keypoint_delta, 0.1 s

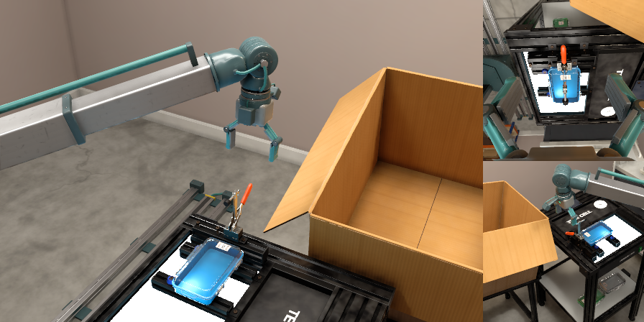R 29 664 1025, -4 100 -8, 88 0 -48, 96. Camera 911, 1 56 83, 100 -1 0

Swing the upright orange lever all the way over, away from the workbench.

done
